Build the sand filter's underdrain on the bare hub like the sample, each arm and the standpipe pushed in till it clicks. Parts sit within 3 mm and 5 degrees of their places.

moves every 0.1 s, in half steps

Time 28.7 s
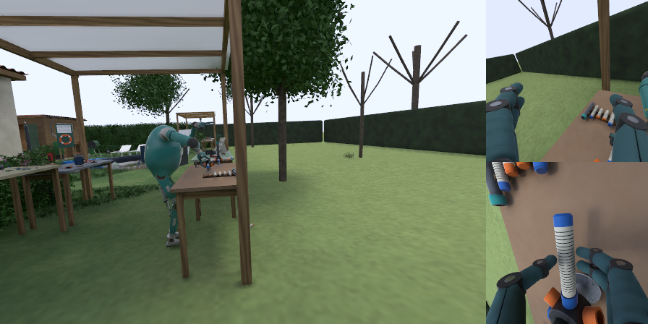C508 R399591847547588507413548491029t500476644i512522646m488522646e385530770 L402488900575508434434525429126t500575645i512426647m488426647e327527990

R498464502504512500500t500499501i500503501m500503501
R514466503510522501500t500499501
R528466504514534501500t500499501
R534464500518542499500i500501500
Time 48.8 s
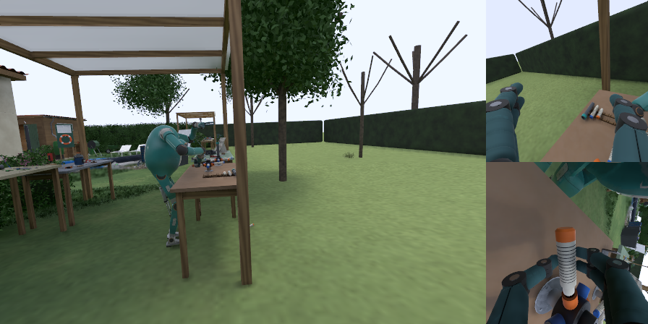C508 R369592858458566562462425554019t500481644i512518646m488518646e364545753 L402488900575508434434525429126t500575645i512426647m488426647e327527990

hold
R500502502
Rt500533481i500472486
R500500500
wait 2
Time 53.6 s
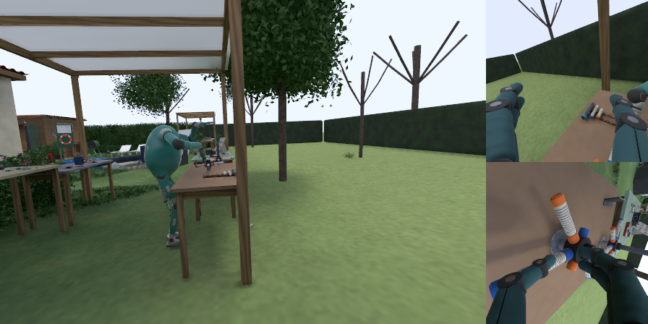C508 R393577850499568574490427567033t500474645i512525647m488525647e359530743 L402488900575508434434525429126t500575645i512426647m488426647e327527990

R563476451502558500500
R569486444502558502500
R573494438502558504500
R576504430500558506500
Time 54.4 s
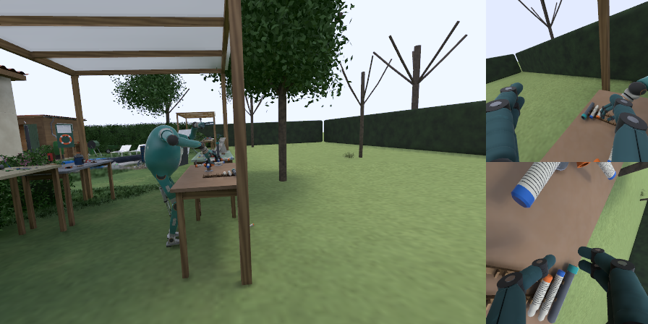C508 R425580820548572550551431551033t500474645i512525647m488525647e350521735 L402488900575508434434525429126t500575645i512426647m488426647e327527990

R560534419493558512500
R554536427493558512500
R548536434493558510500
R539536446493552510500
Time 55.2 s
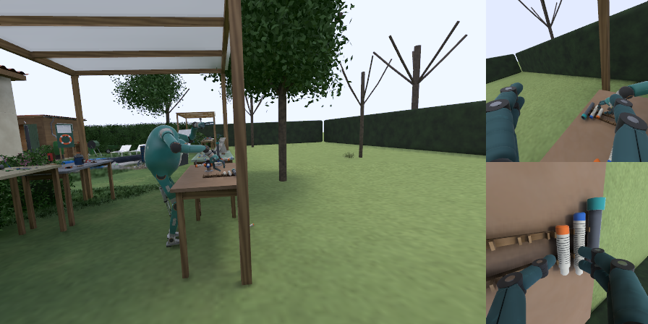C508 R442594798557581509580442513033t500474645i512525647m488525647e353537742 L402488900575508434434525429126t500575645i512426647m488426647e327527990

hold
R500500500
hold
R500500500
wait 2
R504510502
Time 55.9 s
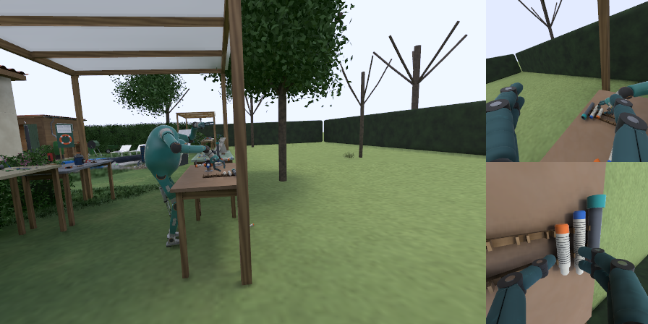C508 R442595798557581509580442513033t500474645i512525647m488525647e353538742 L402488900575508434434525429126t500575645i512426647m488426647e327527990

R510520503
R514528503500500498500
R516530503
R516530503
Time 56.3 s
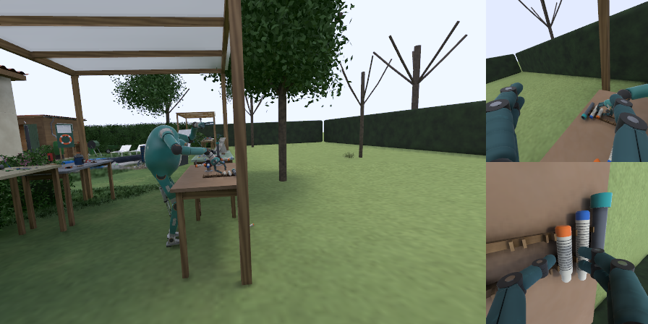C508 R445600799558581509580441513033t500474645i512525647m488525647e354542745 L402488900575508434434525429126t500575645i512426647m488426647e327527990

R516528503
R512522501
R508516500
R504510500
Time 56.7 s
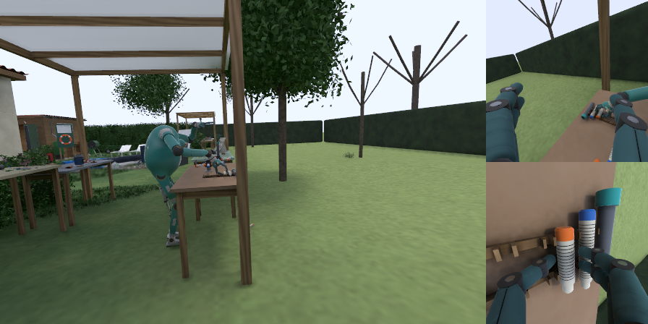C508 R447605799558581509580441513033t500474645i512525647m488525647e356545747 L402488900575508434434525429126t500575645i512426647m488426647e327527990

R502506500
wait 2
Rt500504500i500496500m500496500
Ri500495500m500495500
Rt500505500i500495500m500495500
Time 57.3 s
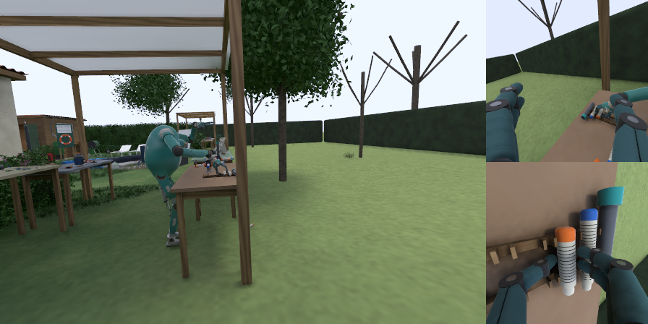C508 R448606799558581509580441513030t500476645i512523647m488523647e356545748 L402488900575508434434525429126t500575645i512426647m488426647e327527990

Rt500505500i500495500m500495500
Rt500505500i500495500m500495500
Rt500501500i500499500m500499500
Rt500514495i500489496m500489496
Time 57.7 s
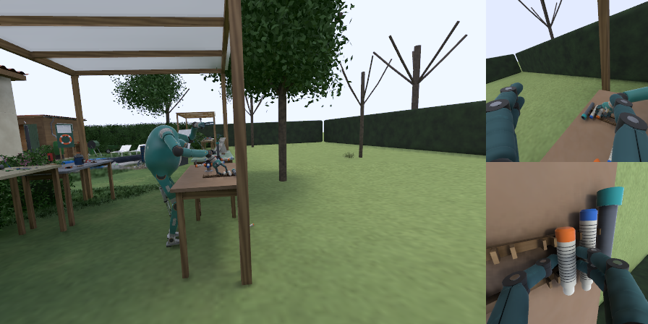C508 R448605799558581509580441513023t500479646i512520647m488520647e356545748 L402488900575508434434525429126t500575645i512426647m488426647e327527990

Rt500527486i500478490m500479490
R500496500t500536479i500471486m500472486
R500478500t500534480
R500458504t500534480m500472487
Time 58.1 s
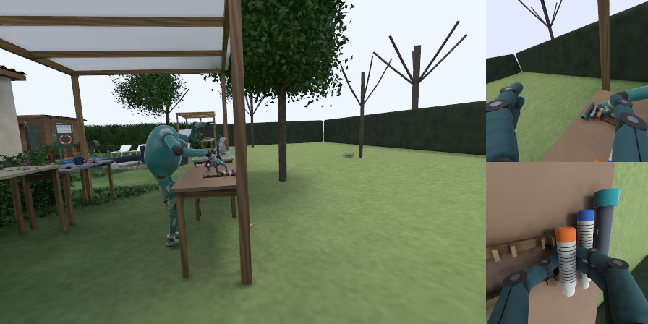C508 R448603799558581509580441513019t500482645i512518646m488518646e356545747 L402488900575508434434525429126t500575645i512426647m488426647e327527990

R499452520500498494500i500471486
R498454542501494488500
R494458568499488482500
R493460590501484476500
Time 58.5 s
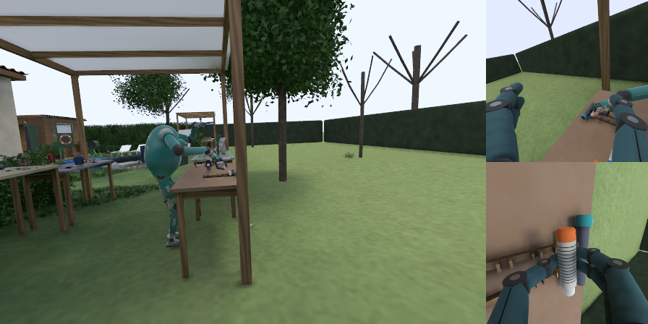C508 R447592810566574513572433517019t500482645i512518646m488518646e357544747 L402488900575508434434525429126t500575645i512426647m488426647e327527990

R488464606503484474500
R486466613505486474500
R486466617507488478500e519546551
R486468619507490482500e525542559
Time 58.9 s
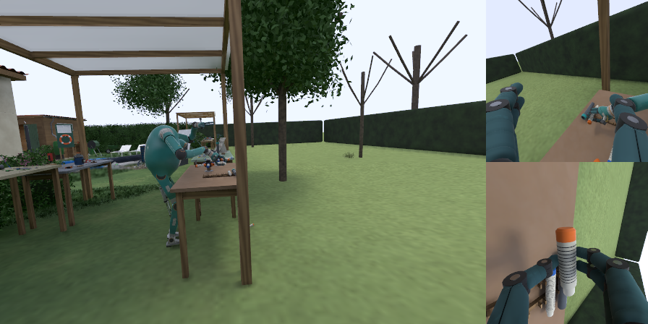C508 R444585831575563522559422520019t500482645i512518646m488518646e359553756 L402488900575508434434525429126t500575645i512426647m488426647e327527990

R484470619507492484500e526544570
R480474619509492486500e524544575
R476478619509494490500e524540581
R476476619509496490500e521536587
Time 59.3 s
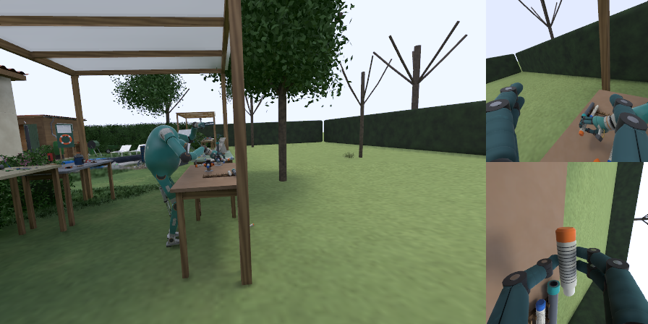C508 R440579857579554529550416518019t500482645i512518646m488518646e365562772 L402488900575508434434525429126t500575645i512426647m488426647e327528990

R471478621510496493500e519532593
R466486618510496497500
R460486618510498499500
R454490616508500498500
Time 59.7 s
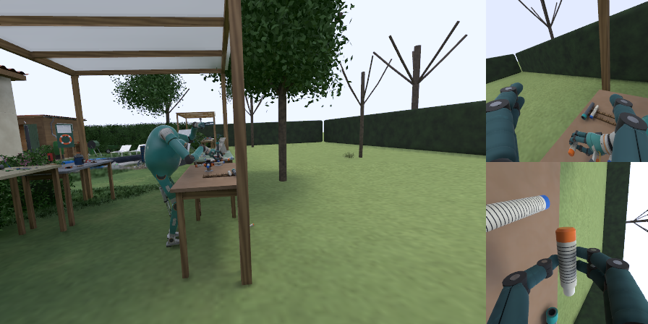C508 R432574885581548535547412512019t500482645i512518646m488518646e367569793 L402488900575508434434525429126t500575645i512426647m488426647e327527990

R446498611508500500500e495518600
R438506609508502504500e489514600
R428516600506506506500e477514601
R419524590501510510500e464514602
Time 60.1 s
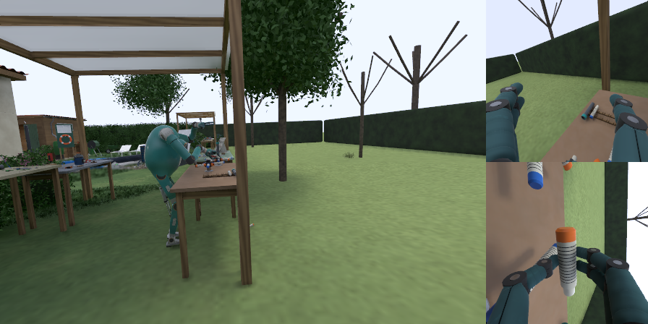C508 R418576908580549534550414507019t500482645i512518646m488518646e365573814 L402488900575508434434525429126t500575645i512426647m488426647e327527990

R410536575495516512500e455514600
R407546557489520513500e447510595
R414554535485522513500e446506579
R425552516483524511500e449502563
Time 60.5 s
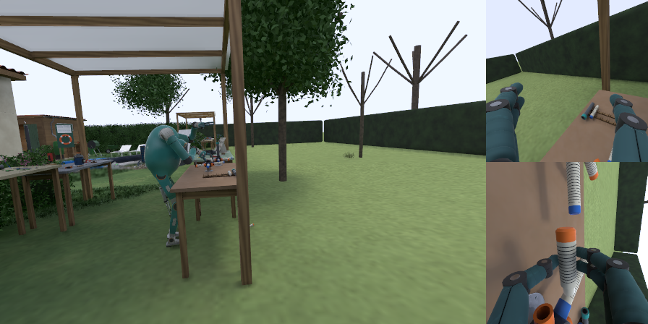C508 R399587918579559518559419506019t500482645i512518646m488518646e354575834 L402488900575507434434525429126t500575645i512426647m488426647e327527990

R446546499486518507500
R466534490490510503500
R485518489
hold
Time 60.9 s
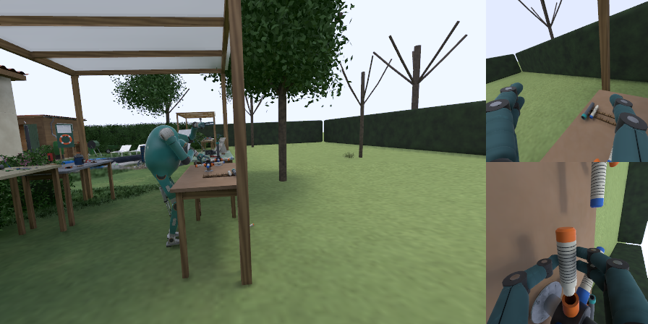C508 R392592917579561509561421506019t500482645i512518646m488518646e348576839 L402488900575508434434525429126t500575645i512426647m488426647e327527990

hold
hold
hold
R502500494
R505500488498500500500
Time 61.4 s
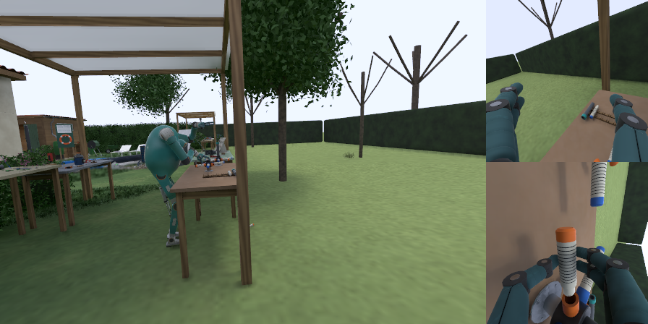C508 R393593916578561509561421506019t500482645i512518646m488518646e348576838 L402488900575508434434525429126t500575645i512426647m488426647e327527990

R505500484
R503500484
R501500484
R501500484
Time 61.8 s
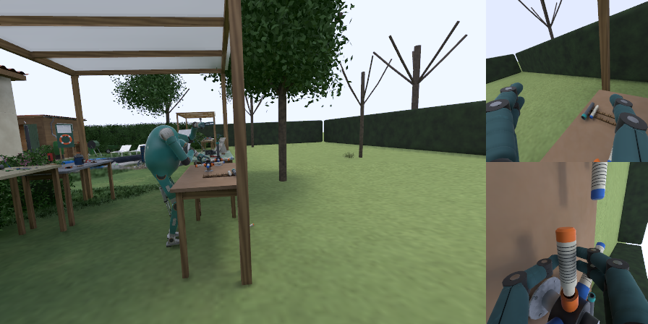C508 R393593913578561508561421507019t500482645i512518646m488518646e348577835 L402488900575508434434525429126t500575645i512426647m488426647e327527990

R503500480
R503500478
R503500476
R503500478
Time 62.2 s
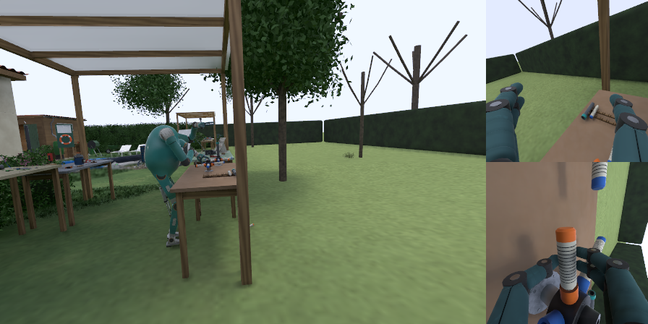C508 R394593907578561508561421507019t500482644i512518646m488518646e348579831 L402488900575508434434525429126t500575645i512426647m488426647e327527990

R505502480498500500500
R505504480496502500500
R507506474496506500500
R510506470
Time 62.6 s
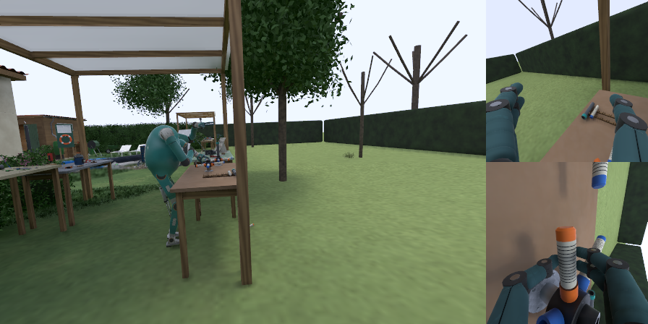C508 R394593907578561509561421508019t500482644i512518646m488518646e348579830 L401488901575507434435525429126t500575645i512426647m488426647e326527991

R510506468496506500500
R510508468e509500486
hold
hold
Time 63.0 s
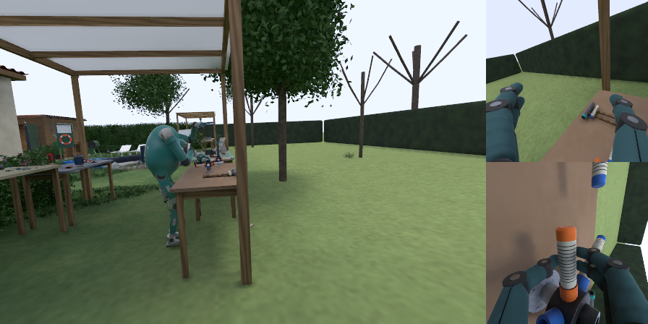C508 R394593907579561509561421508019t500482644i512519646m488518646e349579829 L401488901575507434435525429126t500575645i512426647m488426647e326527990

R507506482498504500500
R504504496
R502502502498502500500
R502500508500500500500
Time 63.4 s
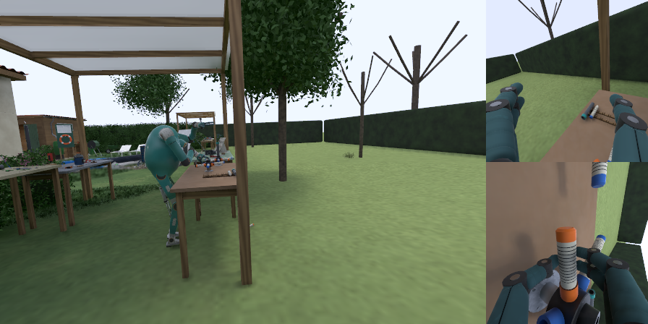C508 R394593907579561508561421507019t500482644i512519646m488518646e349579830 L402488899575508434434525429126t500575645i512426647m488426647e327527990

R500500508
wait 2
Rt500518492i500485495m500485495
Rt500499500i500499500m500499500
R498498508t500499500i500501500m500501500
Rt500498500i500503500m500503500
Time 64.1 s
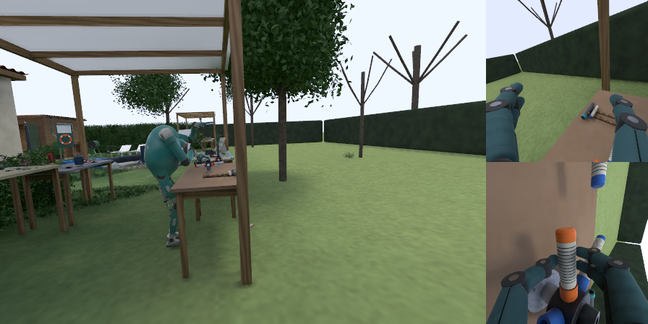C508 R394592907579561508561421507023t500479645i512520647m488520647e349579831 L402488900575508434434525429126t500575645i512426647m488426647e327527990

R496498506t500497500i500503500m500503500
R492494504i500503500m500503500
R482486499500498502500i500503500
R476478499502498502500t500498500m500502500
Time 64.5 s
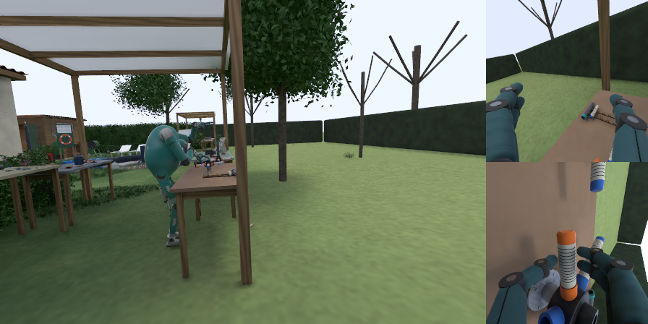C508 R392591908578562509561421508029t500477645i512523647m488523647e348579831 L402488900575508434434525429126t500575645i512426647m488426647e327527990

R484476499510494507500
R498476500517490513500t500498501
R510474499525484517500m500501500
R518468497533478520500e515508449
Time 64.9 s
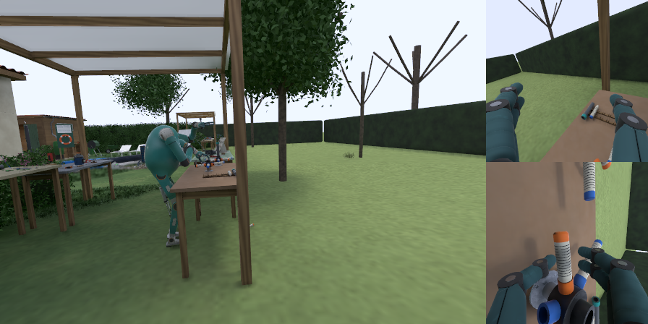C508 R390585908572566522567426503033t500475646i512525647m488524647e348580828 L402488900575508434434525429126t500575645i512426647m488426647e327527990

R527462489539474520500t500499500
R535456480541472518500
R546450462537476512500
R555448447530482506500
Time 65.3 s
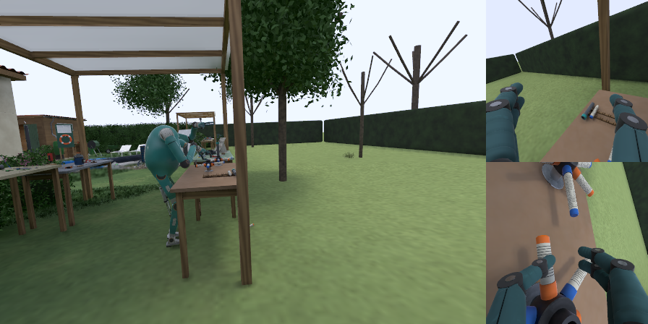C508 R396577906558565550575434498034t500474646i512525647m488525647e351581812 L402488900575508434434525429126t500575645i512426647m488426647e327527990

R560454429518488497500
R563462413508496492500e521482411
R563472401501502490500
R560482395493506488500
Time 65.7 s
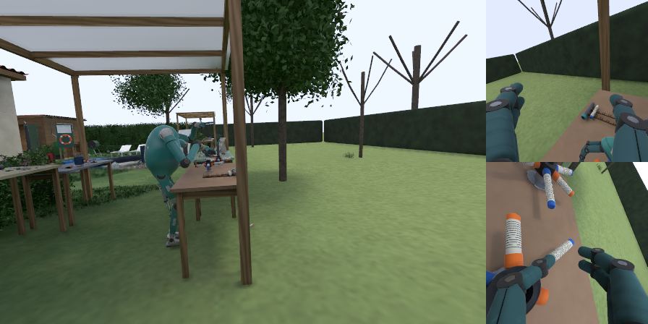C508 R409568890556557561574433495034t500474646i512525647m488525647e356578794 L402488900575508434434525429126t500575645i512426647m488426647e327527990

R556496393489508489500
R556500393487510489500
R552508393484510491500
R552514391482510491500
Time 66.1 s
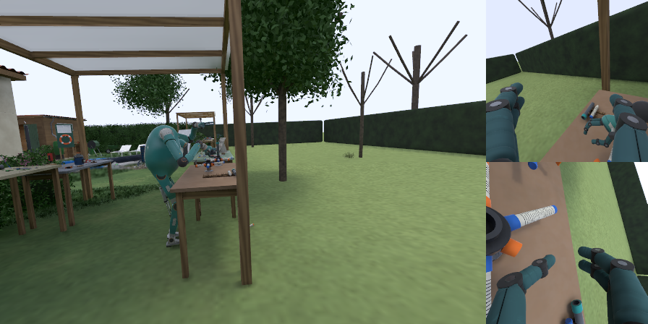C508 R423567864564557551567426498034t500474646i512525647m488525647e354573777 L402488900575508434434525429126t500575645i512426647m488426647e327527990

R550520391480512493500
R550524393480512495500
R548530394480512499500
R548534394480512501500
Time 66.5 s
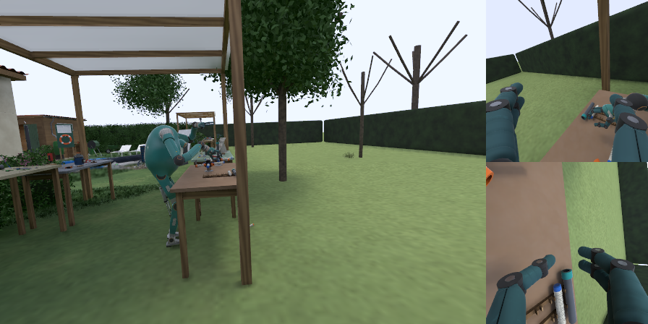C508 R434573840570561537565424503034t500474646i512525647m488525647e351567764 L402488900575508434434525429126t500575645i512426647m488426647e327527990

R548538394478512503500
R548542398478512507500e502466462
R547546400479512513500
R547548406481510517500
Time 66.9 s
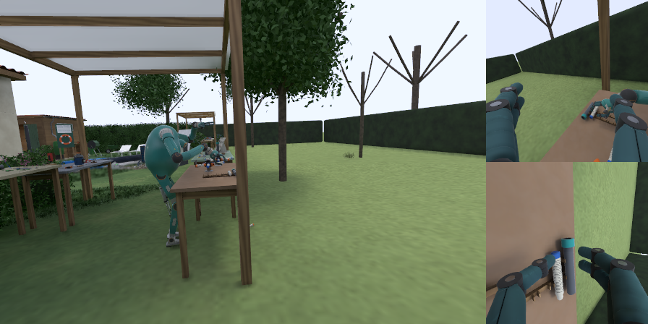C508 R444582818569569520569428509034t500474646i512525647m488525647e351560756 L402488900575508434434525429126t500575645i512426647m488426647e327527990

R543548416483508519500
R538546430487506519500
R529538449491506516500
R522530469495504510500
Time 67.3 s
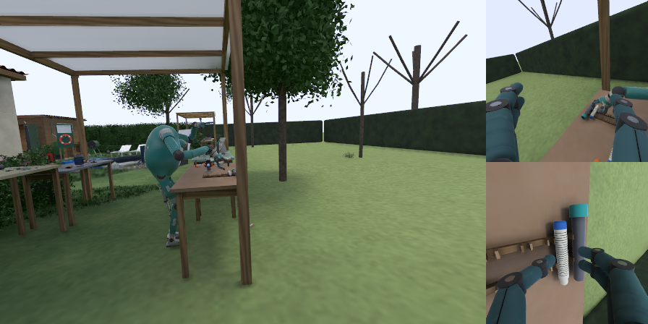C508 R452592803560580510579439512034t500474646i512525647m488525647e355556755 L402488900575508434434525429126t500575645i512426647m488426647e327527990

R511518485498502506500
hold
R500500500
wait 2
R504508500
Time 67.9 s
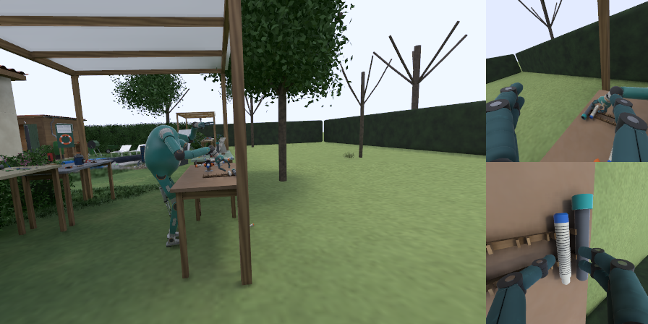C508 R454595801558581509580442512034t500474646i512525647m488525647e357555756 L402488900575508434434525429126t500575645i512426647m488426647e327527990

R510518501
R514528499
R516532499500498498500
R516530501
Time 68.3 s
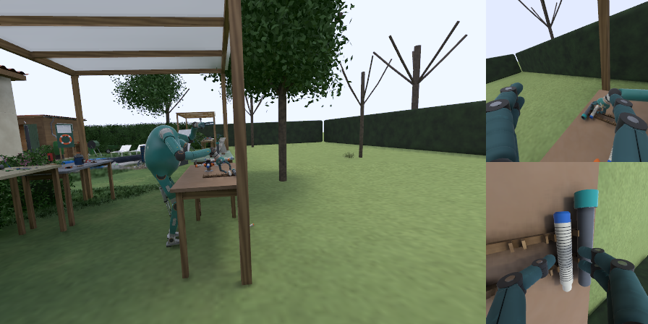C508 R457600801558581509580441513034t500474646i512525647m488525647e357557758 L402488900575508434434525429126t500575645i512426647m488426647e327527990

R514526501
R510520503
R508514500
R506508500
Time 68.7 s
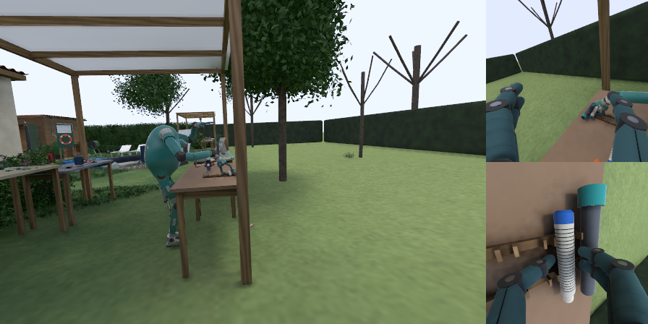C508 R459604801558581510580441513034t500474646i512525647m488525647e358558761 L402488900575508434434525429126t500575645i512426647m488426647e327527990

R502506500
hold
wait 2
Rt500505500i500495500m500495500
hold
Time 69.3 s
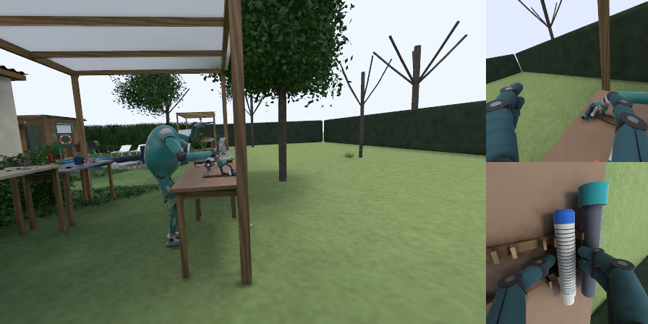C508 R459605801558581509580441513032t500475646i512524647m488524647e358559761 L402488900575508434434525429126t500575645i512426647m488426647e327527990

Rt500505500i500495500m500495500
Rt500505500i500495500m500494500
Rt500502500i500494500m500495500
Rt500506498i500495498m500495498
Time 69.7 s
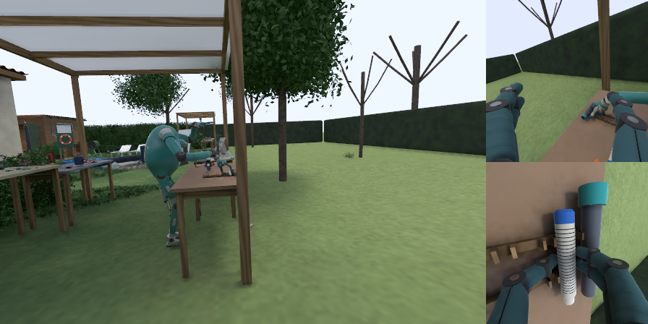C508 R459605801558581509580441513023t500479646i512519647m488519647e358559761 L402488900575508434434525429126t500575645i512426647m488426647e327527990

Rt500520491i500485494m500485494
Rt500533482i500475488m500475488
R500488500t500536479i500472487m500472487
R500466502i500472487m500472487
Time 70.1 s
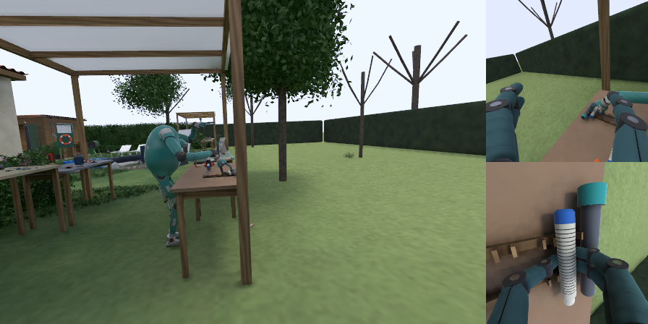C508 R459603801558581509580441513020t500481644i512518646m488518646e359558761 L402488900575508434434525429126t500575645i512426647m488426647e327527990

R493448510502498498500
R481446521506496494500
R462450538513492489500t500534481
R443452557519488487500
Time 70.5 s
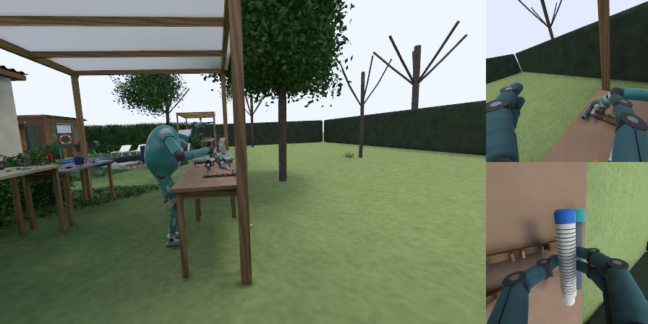C508 R453592807562576517576436512019t500481644i512518646m488518646e356557757 L402488900575508434434525429126t500575645i512426647m488426647e327527990

R428454570521484491500
R422456578522482497500
R420458580522482505500
R417462582521482511500
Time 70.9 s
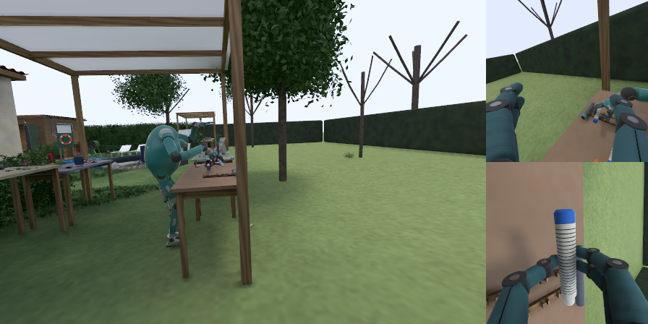C508 R436582824559572537574434511019t500481644i512518646m488518646e348559754 L402488900575508434434525429126t500575645i512426647m488426647e327527990

R415462582519482515500
R415464582517482519500
R413464581515482523500
R413466581515480525500
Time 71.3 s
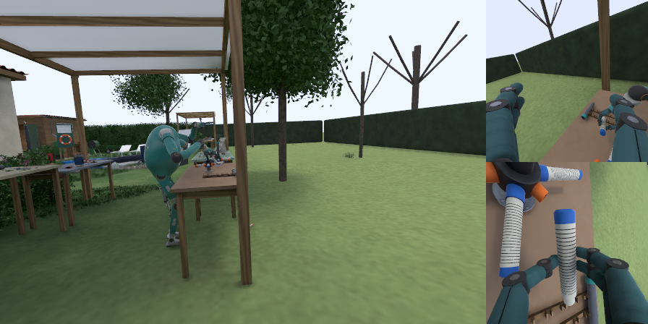C508 R417574841543574552581443514019t500481644i512518646m488518646e349560755 L402488900575508434434525429126t500575645i512426647m488426647e327527990

R413468581513480525500
R411470581513480527500
R411474583513478527500
R413478583513476527500
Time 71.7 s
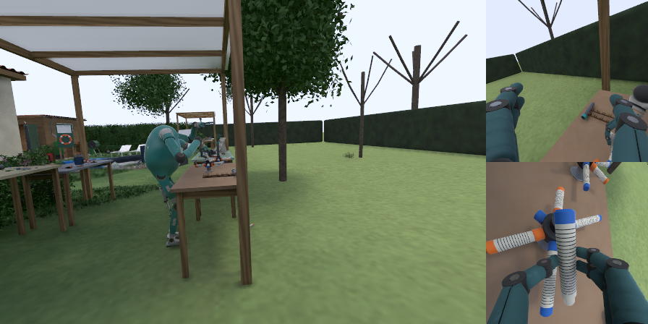C508 R397568859520575564588457523019t500481644i512518646m488518646e356562762 L402488900575508434434525429126t500575645i512426647m488426647e327527990

R413484583515476525500
R411488583515476523500
R411498583513474519500
R411506585513472515500
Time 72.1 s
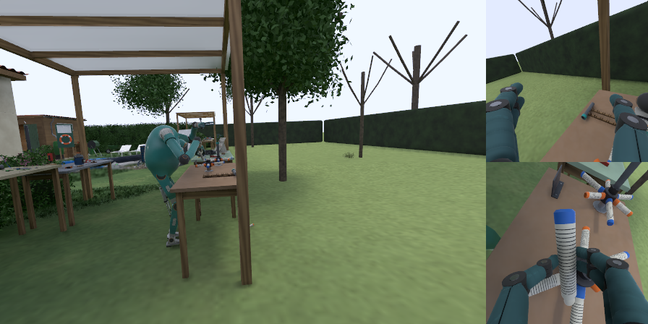C508 R377567877496569572588468536019t500481644i512518646m488518646e360567774 L402488900575508434434525429126t500575645i512426647m488426647e327527990

R417520582514472505500
R426536574512472493500
R436548565509476476500
R453554552506482462500
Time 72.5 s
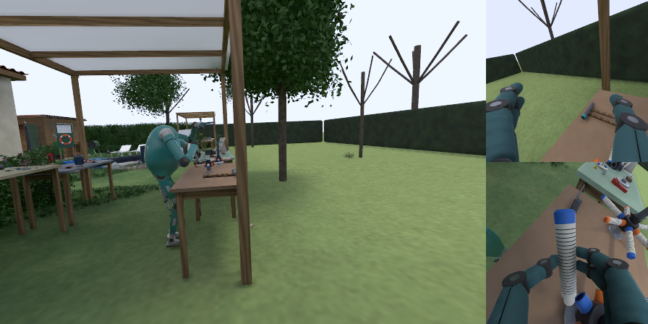C508 R363573891487565575578460548019t500481644i512518646m488518646e357574784 L402488900575508434434525429126t500575645i512426647m488426647e327527990

R468554536503486452500
R479550523499490446500
R487546513497494446500
R494540508495496446500
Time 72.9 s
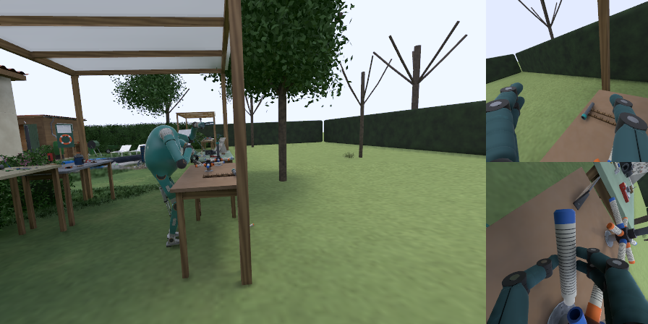C508 R359584897506566575554435553019t500481644i512518646m488518646e351578785 L402488900575508434434525429126t500575645i512426647m488426647e327527990

R496536504495498450500
R498532502494500456500
R500528498494502466500
R502522492495502474500
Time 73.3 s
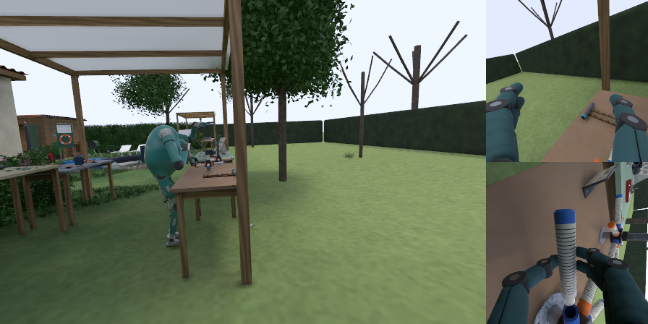C508 R359591898527563573531423555019t500481644i512518646m488518646e344581785 L402488900575508434434525429126t500575645i512426647m488426647e327527990

R502514492497500484500
R502508494498500492500
hold
R500500500
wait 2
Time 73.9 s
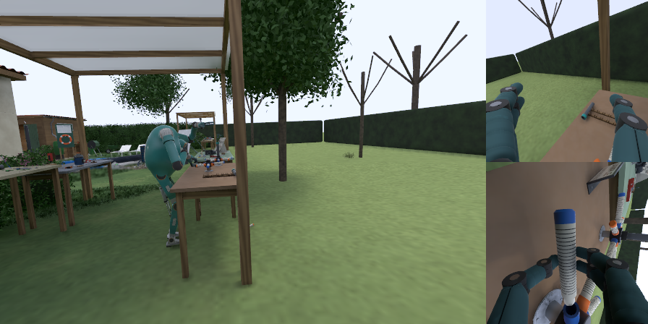C508 R359593897532562572525421556019t500481644i512518646m488518646e342581783 L402488900575508434434525429126t500575645i512426647m488426647e327527990

R504498496t500533481i500471486m500472486
R510496493500498500500
R514496493
R514496493
